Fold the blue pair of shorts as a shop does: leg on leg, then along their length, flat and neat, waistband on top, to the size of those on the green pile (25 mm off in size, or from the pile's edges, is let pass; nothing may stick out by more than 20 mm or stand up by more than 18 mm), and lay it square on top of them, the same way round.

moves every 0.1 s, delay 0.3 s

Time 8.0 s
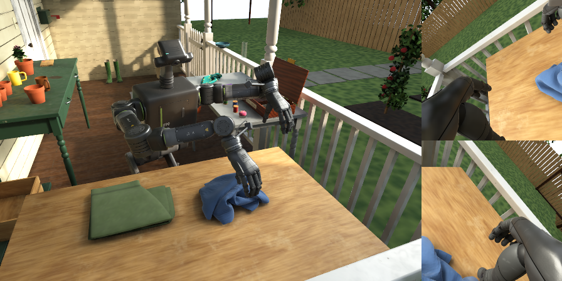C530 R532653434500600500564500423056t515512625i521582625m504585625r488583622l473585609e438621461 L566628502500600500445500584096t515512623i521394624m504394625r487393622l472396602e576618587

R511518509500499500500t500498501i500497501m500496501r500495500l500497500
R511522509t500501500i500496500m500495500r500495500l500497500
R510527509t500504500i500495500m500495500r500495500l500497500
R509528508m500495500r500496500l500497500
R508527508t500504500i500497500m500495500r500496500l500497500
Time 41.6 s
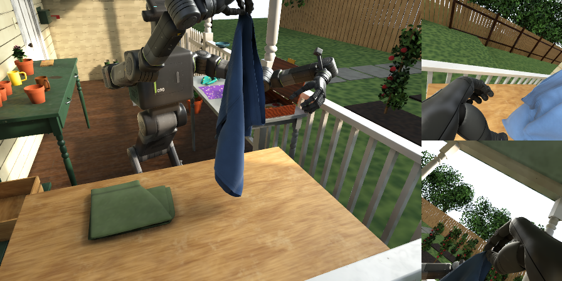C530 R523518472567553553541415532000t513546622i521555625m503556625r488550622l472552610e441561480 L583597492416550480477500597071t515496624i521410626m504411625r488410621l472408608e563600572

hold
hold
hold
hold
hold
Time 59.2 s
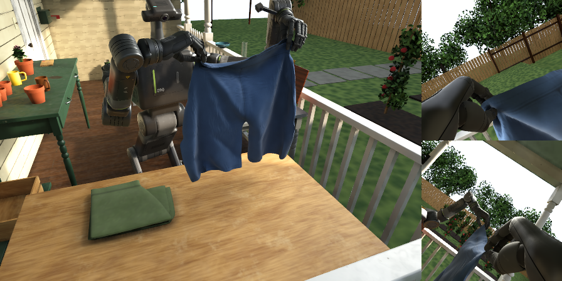C530 R490549456564564543553423535000t513546621i521555625m503556625r488550622l472552610e418595465 L568549498490584446473550582000t515451621i523441627m505442625r487450622l473447609e568589582

hold
hold
hold
hold
hold
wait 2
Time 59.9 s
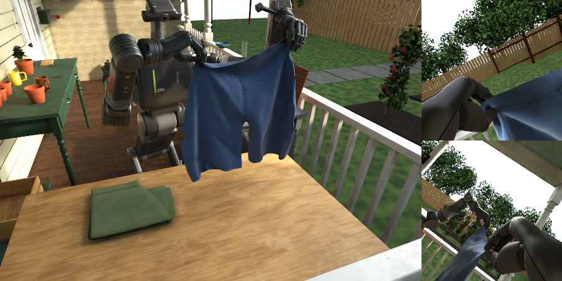C530 R490549456564564543553423535000t513546621i521555625m503556625r488550622l472552610e418595465 L568549498490584446473550582000t515451621i523441627m505442625r487450622l473447609e568589582

R499503501499501500500 L498495501500500499500
R499509501 L498491501
R500516501500502500500 L498487500499499498500
R501520501501503500500 L497484499499498498500
R502524501500503500500 L496481499499498497500
R503525501500503500500 L495480499499498497500
R505526502500503500500 L495480498499498497500
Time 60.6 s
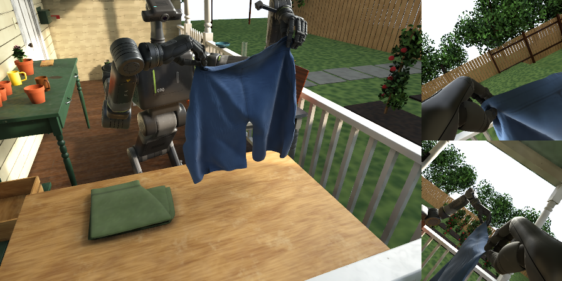C530 R490554456565564541554423534000t513546621i521555625m503556625r488550622l472552610e417601465 L568546498492584446473551582000t515451621i523441627m505442625r487450622l473447609e567586580

R507526503500503500500 L494480498499498497500
R508526504500502500500 L492481497498499496500
R508525505500503500500 L491482497498498496500
R509524506500503500500 L490482496499498497500
R510523506500503500500 L489482495499498497500l500501500
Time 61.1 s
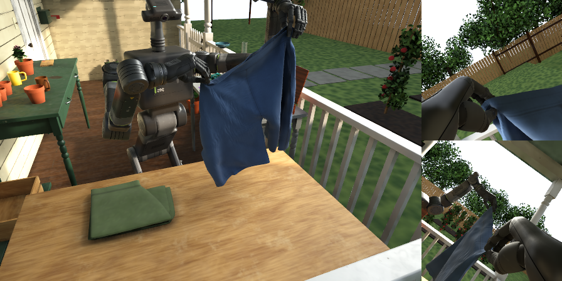C530 R494568457567564537556423531000t513546621i521555625m503556625r488550622l472552610e415613468 L566536496498583444473553580000t515451621i523441627m505442625r487450622l473447609e566578577

R512523506500503500500 L488483494499498497500
R513523506500503500500 L487484494498498497500
R514522507500503500500 L486484494498498497500
R514521508500503500500 L486485493498499497500
R515520509500503500500 L484486493499499497500
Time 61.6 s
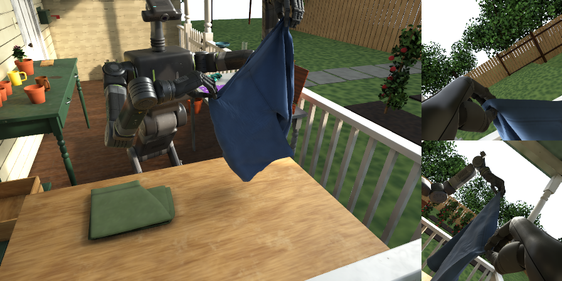C530 R500581459569564534558423528000t513546621i521555625m503556625r488550622l472552610e415623472 L562528493505582443474556578000t515451621i523441627m505442625r487450622l472448609e563572572

R516519509500503500500 L484488492499498497500
R517518509499503500500e502511508 L482488492499498497500
R518518509499504500500 L482489491498498497500
R519517510500504500500 L481490491498498496500
R519515510500503500500e502508506 L481492491498498496500
